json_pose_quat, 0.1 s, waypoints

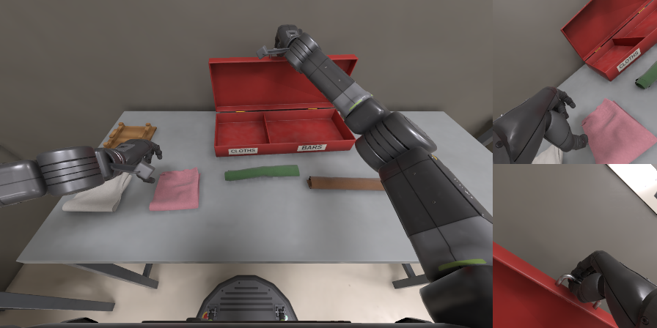R 812 -114 1151, 70 5 -71, 71 5 70, 0, tips 15 43 122, 21 52 124, 5 51 124, -12 57 121, -28 55 110. L 410 259 991, 21 -2 -98, -98 6 -21, 40, tips 15 -9 124, 15 -84 125, 6 -44 74, -10 -40 66, -21 -39 59. Base. Head 0 49. Camera 84 1 1398, 64 0 -77, 0 -100 0
{"right": {"position": [0.812, -0.114, 1.151], "rotation": [0.259, 0.632, 0.675, 0.278], "gripper": 0.000, "thumb": [0.015, 0.043, 0.122], "index": [0.021, 0.052, 0.124], "middle": [0.005, 0.051, 0.124], "ring": [-0.012, 0.057, 0.121], "little": [-0.028, 0.055, 0.110]}, "left": {"position": [0.410, 0.259, 0.991], "rotation": [0.071, -0.679, 0.726, -0.077], "gripper": 0.040, "thumb": [0.015, -0.009, 0.124], "index": [0.015, -0.084, 0.125], "middle": [0.006, -0.044, 0.074], "ring": [-0.010, -0.040, 0.066], "little": [-0.021, -0.039, 0.059]}, "base": [0.000, 0.000, 0.000], "head": [0.000, 0.849]}

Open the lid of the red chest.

{"right": {"position": [0.824, -0.114, 1.151], "rotation": [0.260, 0.630, 0.676, 0.281], "gripper": 0.001, "thumb": [0.016, 0.051, 0.119], "index": [0.021, 0.047, 0.122], "middle": [0.005, 0.051, 0.123], "little": [-0.028, 0.054, 0.110]}, "left": {"position": [0.410, 0.260, 0.991], "rotation": [0.071, -0.679, 0.726, -0.078], "middle": [0.006, -0.043, 0.074], "ring": [-0.010, -0.040, 0.065]}, "base": [0.001, -0.001, 0.000]}
